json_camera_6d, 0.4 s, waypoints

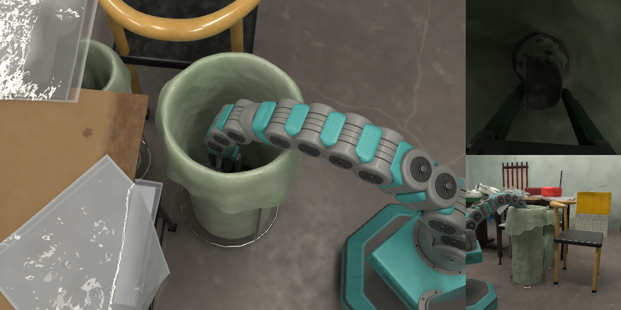R -23 33 1729, 2 38 92, -96 -26 13, 65. Camera 1936, 1 -36 -93
{"arm": {"position": [-0.023, 0.033, 1.729], "rotation": [-0.295, 0.886, -0.358, -0.955, -0.264, 0.133], "gripper": 0.065}}

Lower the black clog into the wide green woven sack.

{"arm": {"position": [0.000, 0.049, 1.751], "rotation": [-0.297, 0.886, -0.356, -0.954, -0.262, 0.143], "gripper": 0.057}}
